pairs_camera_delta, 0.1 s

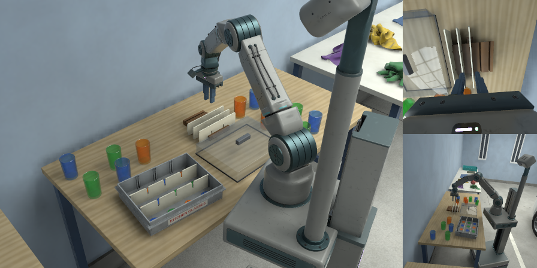R 33 -149 1778, 1 81 59, -68 -43 60, 24. Base. Camera 1076, -1 -81 -59

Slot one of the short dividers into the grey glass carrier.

position x=+3 y=-7 z=+10 rotation rx=+0.4 ry=+0.0 rz=+0.0 | base forward=+0 left=+0 turn_left=+0.0
